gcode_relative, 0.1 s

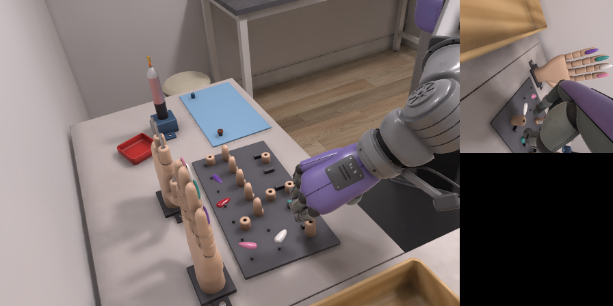R 727 -122 859, -29 -41 -87, 82 -58 0, 10, tips 15 27 122, 15 68 123, 6 36 86, -9 31 78, -18 32 70. Base. Camera 1126 35 1312, -64 -47 -61, -52 85 -11

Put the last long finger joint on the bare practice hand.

G91 G1 X0.0 Y-0.7 Z-4.7 A0.0 B0.0 C0.0 S6.6
M100 (thumb) 0.4 2.5 -0.5
M100 (index) 0.6 -2.9 -0.8
